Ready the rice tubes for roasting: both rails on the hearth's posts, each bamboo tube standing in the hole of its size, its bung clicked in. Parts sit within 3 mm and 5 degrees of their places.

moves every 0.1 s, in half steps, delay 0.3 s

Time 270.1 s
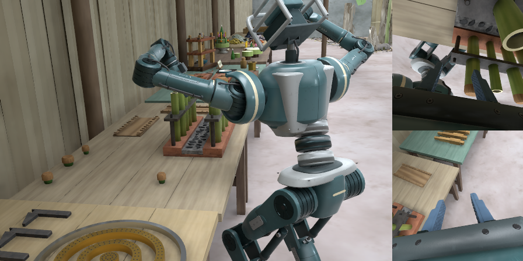C517 R610551765478568570594494535051e679557701 L489588651549586487523501597058e457552584

L453566421501506503500
L459566419501506503500
L464566417499506502500
L467566416499506502500
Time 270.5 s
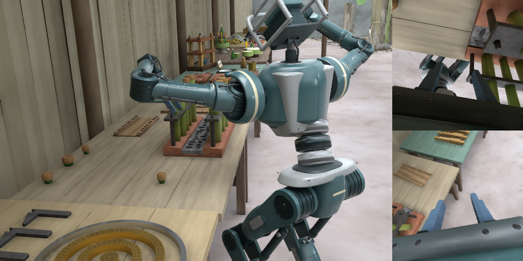C517 R610551766478568570594494535051e679556701 L477600636549586485527501596058e456561569

L470566413500506500500
L475564411500506500500
L478564410499506502500
L483562410501506503500
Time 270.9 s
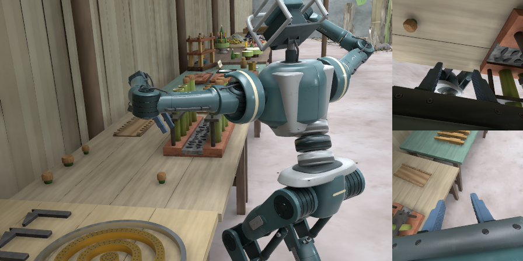C517 R610551766478568570594494535051e679556701 L469614619547587484531501595058e460571554

L487558410
L492552414500504500500
L495538427e539508454
L498522444e532498464
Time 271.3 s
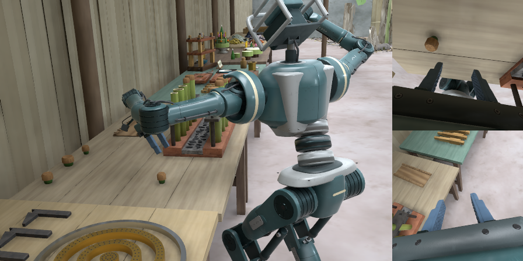C517 R610551766478568570594494535051e679556701 L464628600546587482535501593058e468579540

L499510469499500502500e518494480
hold
L500500500
hold
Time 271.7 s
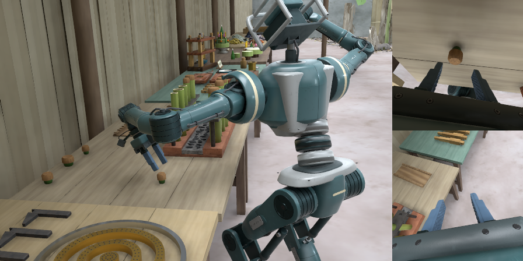C517 R610551765478568570594494535051e679556701 L463636584546587481537501593058e476581530

hold
hold
L502516501
L502532501
L502542501
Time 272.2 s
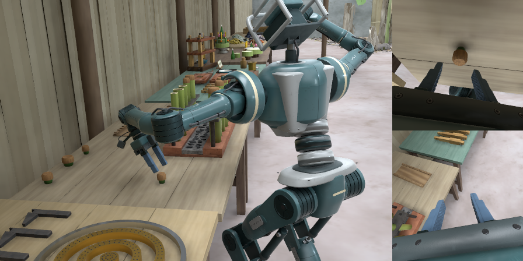C517 R610551765478568570594494535051e679556701 L463636583545587481537501593058e477581529

L500540500
L500526500
hold
L500500500500498500500
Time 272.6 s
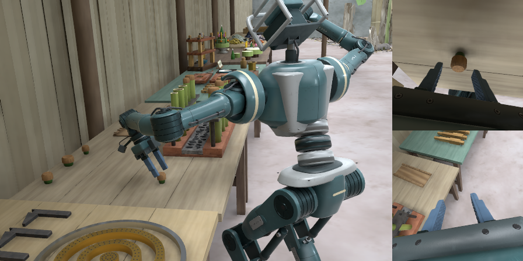C517 R610551765478568570594494535051e679556701 L464641583545587481537501593058e476580530

hold
L500500500500500500460
L500500500500500500460
L500500500500500500460
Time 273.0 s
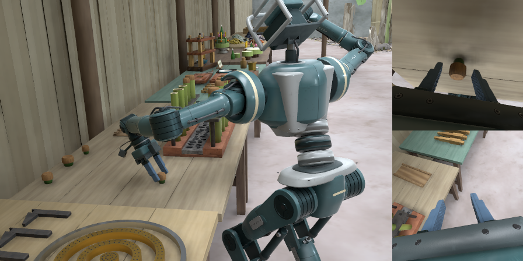C517 R610551765478568570594494535051e679556701 L464645583545587481537501593058e476580530

L500500500500500500460
L500500500500500500465
hold
L500496500
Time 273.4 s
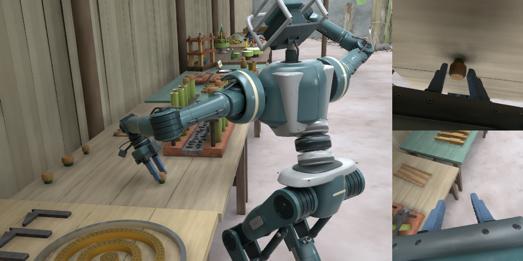C517 R610551766478568570594494535051e679556701 L464645583545587481537501593035e476580530

L502482501
L504464506
L511448527
L521440550501498498500
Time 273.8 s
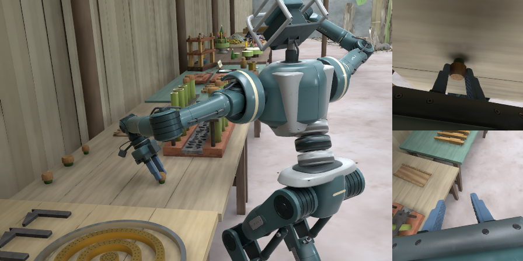C517 R610551765478568570594494535051e679556701 L464644583545587481537501593030e476580530

L530438567499496497500
L535438576
L538438580500496500500
L537438581
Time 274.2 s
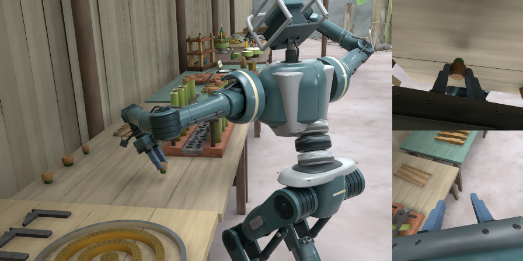C517 R610551765478568570594494535051e679556701 L466635588545587482536501593030e475579531

L537438581500494500500
L537438581501494498500
L537436581501494498500
L538436580501494498500
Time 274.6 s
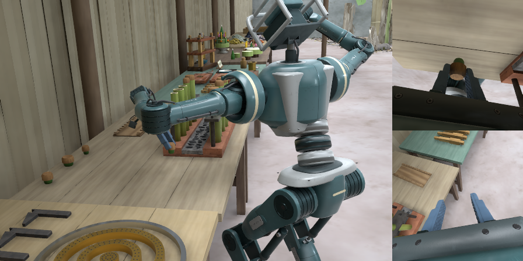C517 R610551765478568570594494535051e679556701 L473622604546587483533501594030e467577541

L538438580e475460572
L536438579500496500500
L536436579500494500500
L539436578500494500500
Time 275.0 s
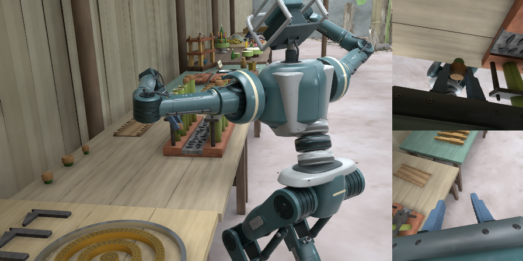C517 R610551765478568570594494535051e679556701 L481609622547587485529501596030e459572555

L540436579501494498500
L540438579
L540438579500496500500
L542440579502496501500
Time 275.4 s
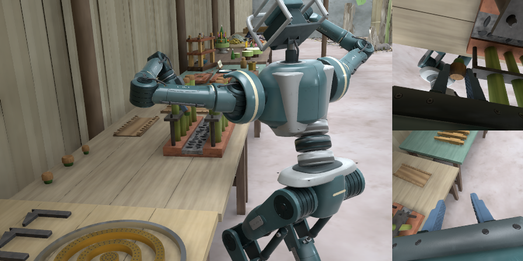C517 R610551765478568570594494535051e679556701 L488596638548587486526501597030e456562572

L545442579502494501500
L548446580e527456579
L553456580500496500500e532458582
L559468581500496500500e537466581
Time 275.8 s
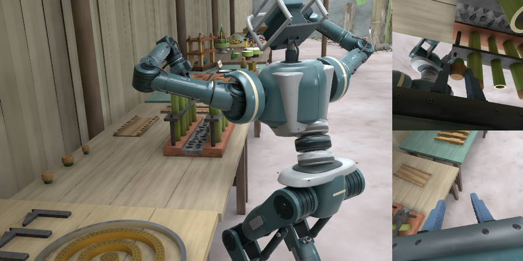C517 R610551765478568570594494535051e679556701 L497583655548587488523501597030e457554590

L561490573e535480572
L561510564e531490561
L548522544
L534524527
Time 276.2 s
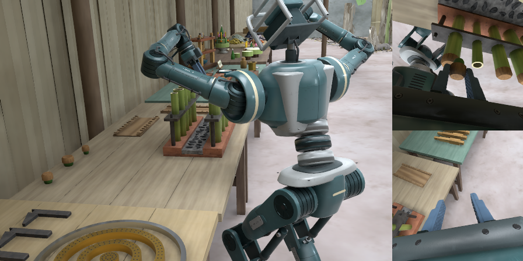C517 R610551765478568570594494535051e679556701 L508573672548587489520501598030e463545607

L516518512
hold
hold
hold
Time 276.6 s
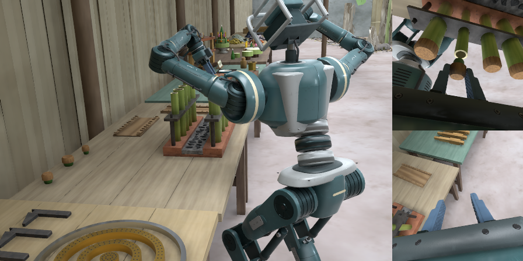C517 R610551766478568570594494535051e679556701 L518576682548587490520500598030e468544617

L504514497
L507530494501500503500
L506538496
L503538499
L498538499498500499500
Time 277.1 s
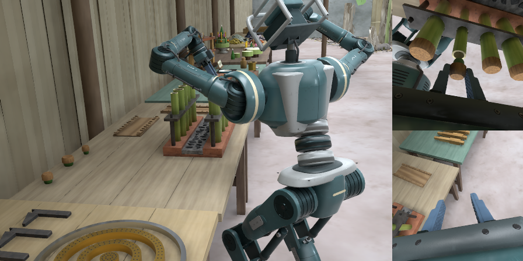C517 R610551765478568570594494535051e679556701 L519578682548587490520500598030e468545618

L497538501496500498500
L498540499494500499500
L498552499493500501500
L498552499
